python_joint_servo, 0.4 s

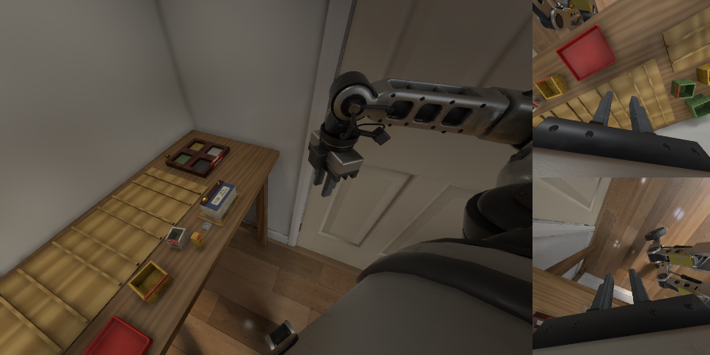R joints 61 84 -60 134 -91 93 -28, 300 -312 155, 0 0 -100, -98 22 0, 27. L joints 94 85 -94 134 90 -90 -135, 300 312 156, 0 0 -100, 7 100 0, 30. Torso joints 411. Base. Head -31 45. Camera 109 -42 486, 60 -36 -71, -52 -86 0
right.servo_j([1.060, 1.468, -1.043, 2.339, -1.593, 1.617, -0.492])
right.gripper.move(0.027)
left.servo_j([1.640, 1.482, -1.642, 2.342, 1.572, -1.564, -2.353])
left.gripper.move(0.030)
torso.move(0.411)
base.move(0.000, 0.000, 0.000)
head.move(-0.543, 0.787)

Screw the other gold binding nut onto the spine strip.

right.servo_j([1.062, 1.459, -1.042, 2.336, -1.594, 1.623, -0.487])
left.servo_j([1.639, 1.489, -1.642, 2.343, 1.572, -1.564, -2.360])
base.move(0.027, 0.003, 0.197)
head.move(-0.541, 0.787)
